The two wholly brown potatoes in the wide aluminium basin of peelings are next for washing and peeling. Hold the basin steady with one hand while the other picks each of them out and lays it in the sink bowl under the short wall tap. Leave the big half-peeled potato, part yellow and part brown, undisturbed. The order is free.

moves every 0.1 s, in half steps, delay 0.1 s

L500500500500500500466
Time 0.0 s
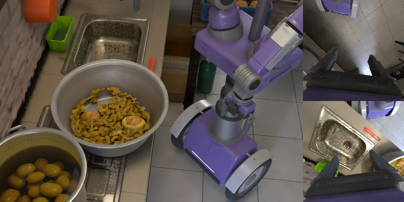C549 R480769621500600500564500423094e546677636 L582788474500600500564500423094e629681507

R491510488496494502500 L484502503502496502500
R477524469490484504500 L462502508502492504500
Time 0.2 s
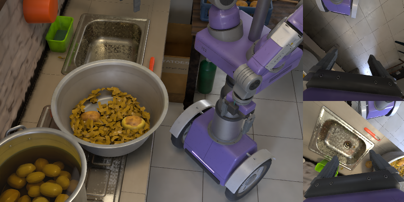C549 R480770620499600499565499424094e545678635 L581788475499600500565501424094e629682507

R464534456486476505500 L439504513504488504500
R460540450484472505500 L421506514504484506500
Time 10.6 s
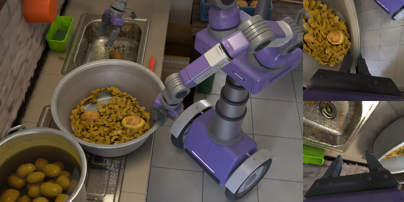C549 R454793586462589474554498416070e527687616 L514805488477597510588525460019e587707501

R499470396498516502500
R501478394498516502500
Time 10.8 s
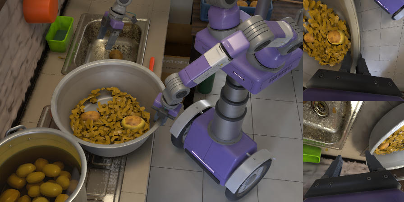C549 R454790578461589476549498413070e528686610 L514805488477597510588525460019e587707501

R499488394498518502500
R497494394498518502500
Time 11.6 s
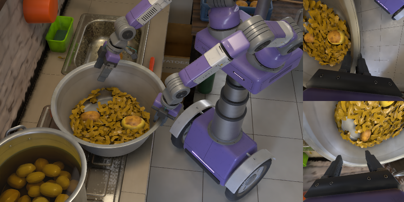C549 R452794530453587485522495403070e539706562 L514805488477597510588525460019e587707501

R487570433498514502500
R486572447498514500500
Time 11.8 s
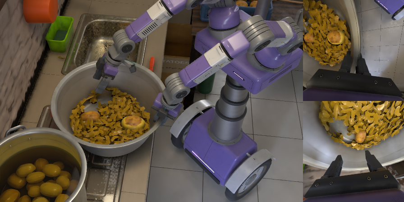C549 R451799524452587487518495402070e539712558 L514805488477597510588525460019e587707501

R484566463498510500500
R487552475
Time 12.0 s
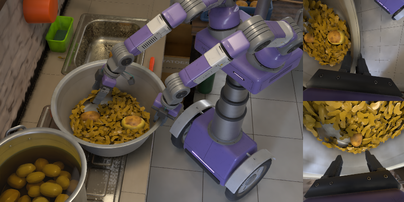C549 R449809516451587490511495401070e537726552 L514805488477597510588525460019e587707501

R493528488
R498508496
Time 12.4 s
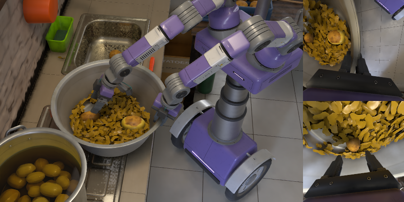C549 R448814514451586490511494401070e536730552 L514805488477597510588525460019e587707501

R492518498
R486536495
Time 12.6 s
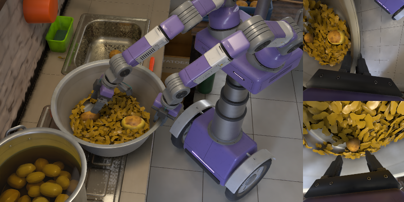C549 R448815514451586489511494401070e535732552 L514805488477597510588525460019e587707501

R484548495
R484550493498500502500
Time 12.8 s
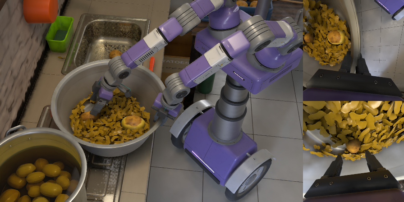C549 R446819513451586490511494401070e533737552 L514805488477597510588525460019e587707501

R486550495
R488546497
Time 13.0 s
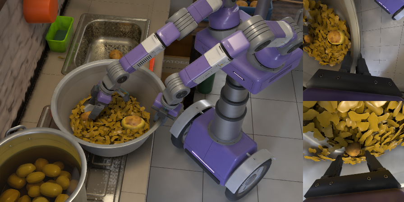C549 R445824513450586489511494401070e532740552 L514805488477597510588525460019e587707501

R490538496500500500500
R492532496
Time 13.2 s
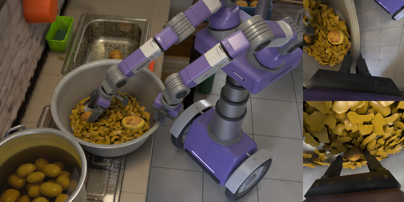C549 R443830512450586490510494401069e530748554 L514805488477597510588525460019e587707501

R494526496
R494522498
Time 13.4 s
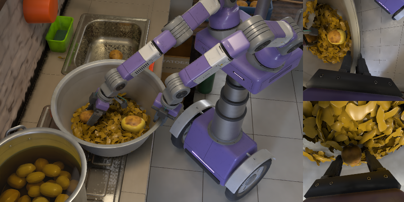C549 R442833512450586490510494401070e529752555 L514805488477597510588525460019e587707501

R496512498
hold
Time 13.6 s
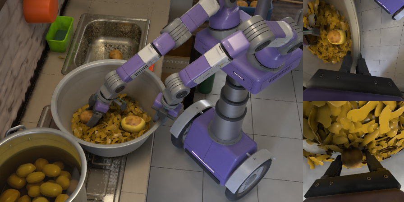C549 R442835512450586489511494401070e528754555 L514805488477597510588525460019e587707501

hold
R500500500500500500464
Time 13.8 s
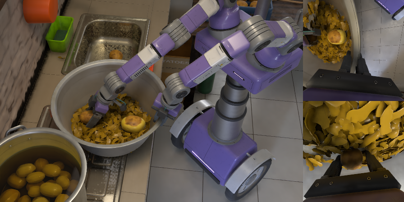C549 R442835512450586489511494401070e528754555 L514805488477597510588525460019e587707501

hold
hold
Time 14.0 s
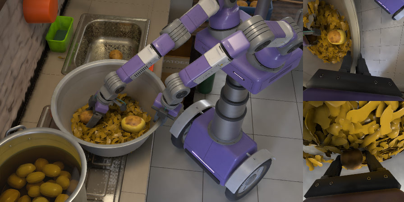C549 R442835512450586489511494401070e528754555 L514805488477597510588525460019e587707501

hold
hold
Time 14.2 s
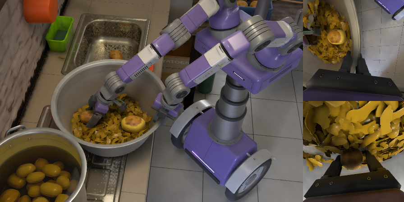C549 R442835512450586489511494401066e528754555 L514805488477597510588525460019e587707501

R500500500
hold
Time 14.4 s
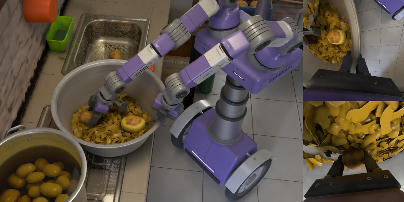C549 R442835512450586489511494401058e528754555 L514805488477597510588525460019e587707501

hold
hold
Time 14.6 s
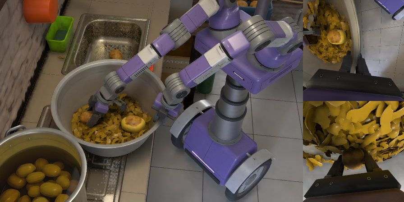C549 R442835512450586489511494401058e528754555 L514805488477597510588525460019e587707501

R506470504
R512438509
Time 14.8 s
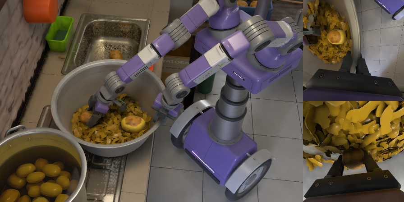C549 R442835512450586490511494401058e529751554 L514805488477597510588525460019e587707501

R517410513
R517404523500502500500
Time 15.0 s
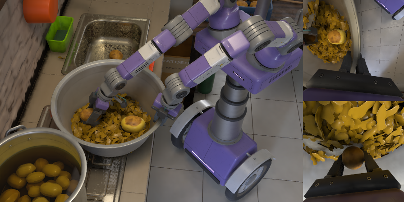C549 R443827513450586489511494401058e531740553 L514805488477597510588525460019e587707501

R516398533500506500500
R514400545502508498500
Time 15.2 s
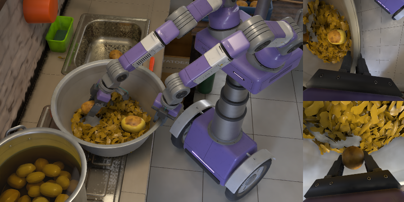C549 R445819515450586489510493401058e533734553 L514805488477597510588525460019e587707501

R511404558502508500500e529412517
R507412570500508500500e527416523
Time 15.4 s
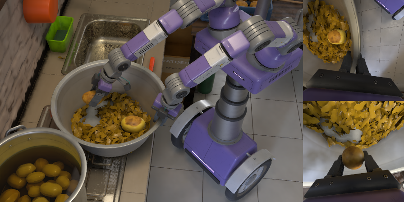C549 R447805521450586491507494400058e538719555 L514805488477597510588525460019e587707501

R506424582500510500500e521422531
R502436592500510500500
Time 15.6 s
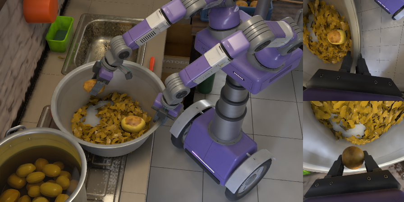C549 R448798527450586492505493400058e539714557 L514805488477597510588525460019e587707501

R501452602502510500500
R499464608502510500500
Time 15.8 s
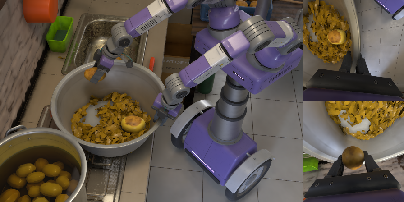C549 R448791536449586493501493400058e541706561 L514805488477597510588525460019e587707501

R497480612500510500500
R495494612500510500500
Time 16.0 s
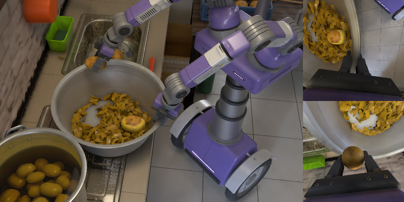C549 R448787551449586496497493400058e540697570 L514805488477597510588525460019e587707501

R495506612502510500500
R495512610502508500500
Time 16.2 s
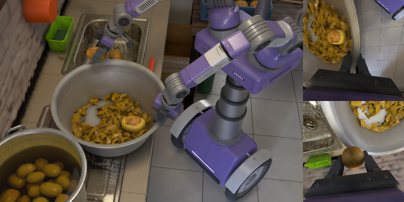C549 R447787563449586498493493400058e538694576 L514805488477597510588525460019e587707501

R497520608500508500500
R497528606500510500500
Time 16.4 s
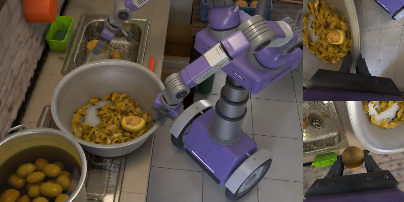C549 R447789575449586500490494401058e535691583 L514805488477597510588525460019e587707501

R497536604500510500500
R497540604500510498500
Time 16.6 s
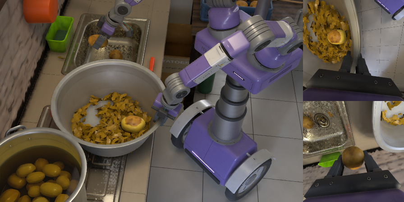C549 R447792587449586502486494401058e530691589 L514805488477597510588525460019e587707501

R495544602500510500500
R496548598500508500500
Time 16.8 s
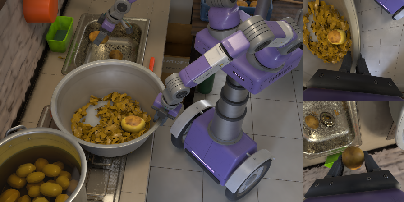C549 R446797598450586504482494402058e526692597 L514805488477597510588525460019e587707501

R498554596500508500500
R496556594500510500500
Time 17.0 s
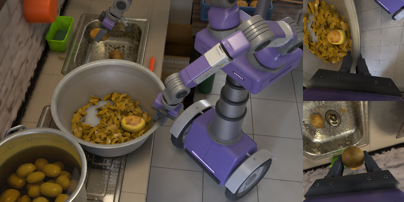C549 R446801606450586505480494402058e523693601 L514805488477597510588526460019e587707501

R496560592500510500500
R498564588500508500500
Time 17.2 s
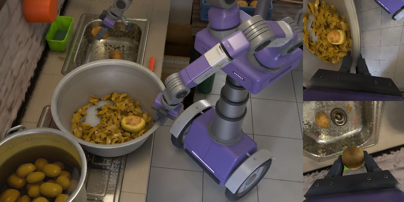C549 R445809619450586507475494403058e516698613 L514805488477597510588526460019e587707501

R500568586500508500500
R498570584500510500500
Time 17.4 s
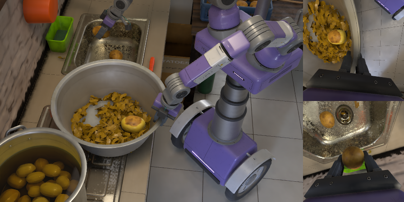C549 R445817629451586509473494404058e512704621 L514805488477597510588526460019e587707501

R498574582500510500500
R498578578500508500500
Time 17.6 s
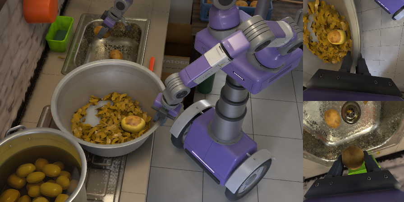C549 R444825638451586511469494405058e508710628 L514805488477597510588526460019e587707501

R499582574498508500500
R499584568498510502500
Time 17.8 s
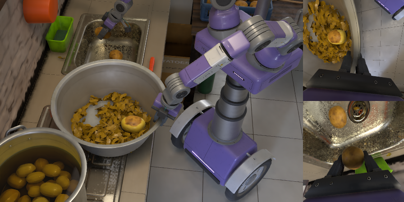C549 R444831645451587512467494406058e507714631 L514805488476597510588526460019e587707501

R497588562500508502500
R494592554500506500500
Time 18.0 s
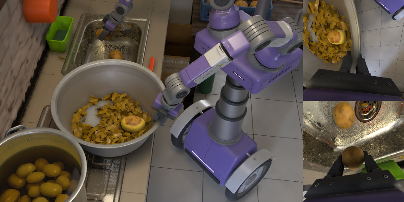C549 R444843654451586514462493408058e504728641 L514805488477597510588526460019e587707501

R496590542500506500500
R495584530
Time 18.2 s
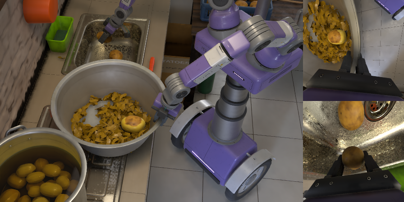C549 R443854660452587515460494408058e503738644 L514805488476597510588526460019e587707501

R495570516
R496554508
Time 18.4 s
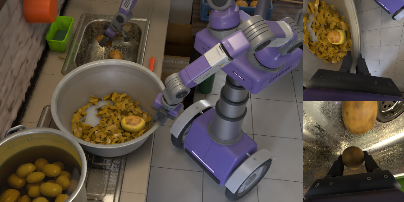C549 R442863663452586515459493409058e503746646 L514805488477597510588526460019e587707501

R496538500
R496526498
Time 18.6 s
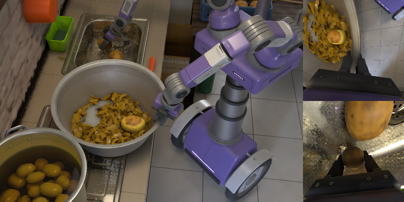C549 R442868663452586515460494409058e503751646 L514805488477597510588526460019e587707501

R498512498
hold
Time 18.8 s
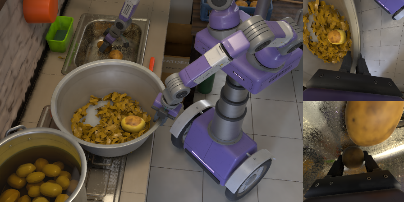C549 R441871663452586515460494409058e503753645 L514805488477597510588526460019e587707501

hold
R500500498500500500524
hold
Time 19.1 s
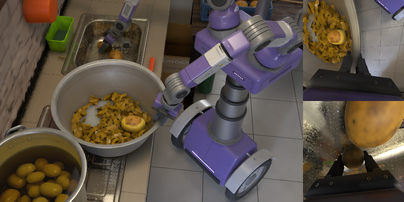C549 R441871663452586515460494409058e503753645 L514805488477597510588526460019e587707501

hold
hold
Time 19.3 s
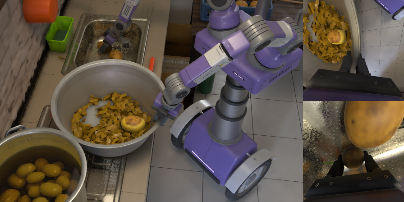C549 R441871663452586515460494409061e503753645 L514805488476597510588526460019e587707501

hold
hold
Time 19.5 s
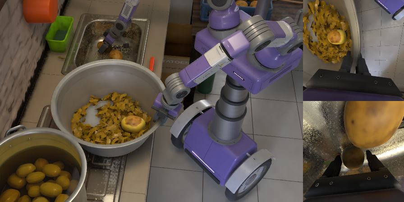C549 R441871663452586515460494409082e503753645 L514805488476597510588526460019e587707501

R500496500 L502498500500496496540
R500474500 L502498500500496496540
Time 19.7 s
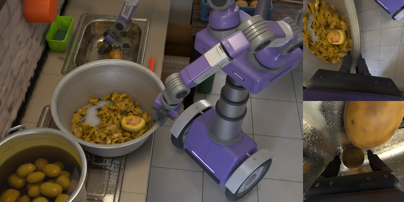C549 R441871663452586515460494409082e503753645 L514805488476597510588526460019e587707501

R500446500 L500498500500496496540
R502422498 L500498498500498496540
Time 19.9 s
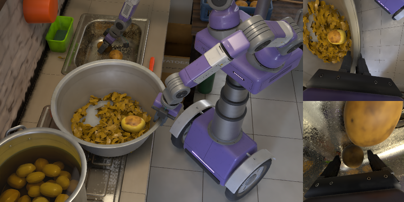C549 R441867663452586515460494409082e503747645 L514805488477597510588525460020e587707501

R504410496500500500512 L502500500500498496540
R506404490 L502502502500498498540
